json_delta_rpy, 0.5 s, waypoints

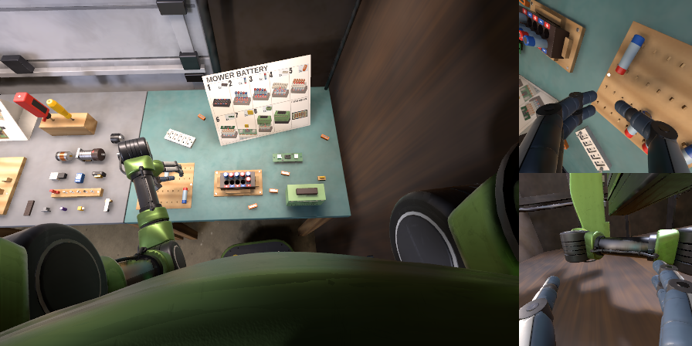R -1 -226 1275, -13 -2 99, -99 3 -13, 126, tips 0 -75 146, 12 74 147, -12 74 147. L 457 280 938, 13 -45 -88, -27 84 -47, 25, tips 0 22 146, 12 -20 147, -12 -21 147. Base. Head -7 68. Camera 87 -6 1794, 37 -4 -93, -12 -99 0

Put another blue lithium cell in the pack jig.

{"right": {"position": {"x": -0.3, "y": -0.1, "z": -0.1}, "rotation": {"roll": 0.0, "pitch": -0.8, "yaw": -0.1}, "thumb": {"thumb_x": 0.0, "thumb_y": 0.1, "thumb_z": 0.0}, "index": {"index_x": 0.0, "index_y": -0.1, "index_z": 0.0}, "middle": {"middle_x": 0.0, "middle_y": -0.1, "middle_z": 0.0}}, "left": {"position": {"x": 21.7, "y": 58.8, "z": -23.4}, "rotation": {"roll": 26.7, "pitch": 7.6, "yaw": -19.9}, "index": {"index_x": 0.0, "index_y": 0.3, "index_z": 0.3}}, "base": {"forward": -0.1, "left": 0.5, "turn_left": 0.0}, "head": {"pan": -0.1, "tilt": -0.1}}
